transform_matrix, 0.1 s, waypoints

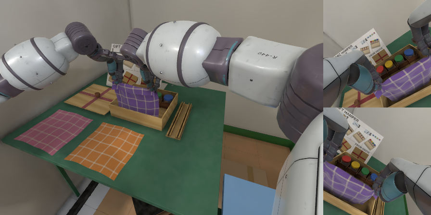R 890 26 1022, 7 -2 -100, 99 -9 7, 0, tips 21 58 150, 30 69 154, 6 65 152. L 910 208 1024, 6 -1 -100, -99 9 -7, 0, tips 20 -49 154, 30 -64 155, 6 -62 155. Base. Camera 312 -190 1376, 77 22 -60, 29 -96 1
right matrix: 0.090 0.994 0.067 0.890 0.996 -0.089 -0.016 0.026 -0.010 0.068 -0.998 1.022; gripper: 0.000; thumb: 0.021 0.058 0.150; index: 0.030 0.069 0.154; middle: 0.006 0.065 0.152
left matrix: -0.091 -0.994 0.065 0.910 -0.996 0.091 -0.007 0.208 0.001 -0.065 -0.998 1.024; gripper: 0.000; thumb: 0.020 -0.049 0.154; index: 0.030 -0.064 0.155; middle: 0.006 -0.062 0.155
base: 0.000 0.000 0.000

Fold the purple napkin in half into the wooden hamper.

right matrix: 0.091 0.994 0.065 0.910 0.996 -0.090 -0.015 0.024 -0.009 0.066 -0.998 0.994; thumb: 0.025 0.073 0.143; index: 0.029 0.052 0.147; middle: 0.006 0.062 0.150
left matrix: -0.091 -0.994 0.064 0.932 -0.996 0.091 -0.007 0.206 0.001 -0.065 -0.998 0.996; thumb: 0.024 -0.079 0.141; index: 0.028 -0.045 0.147; middle: 0.007 -0.052 0.150
base: 0.001 0.000 0.000
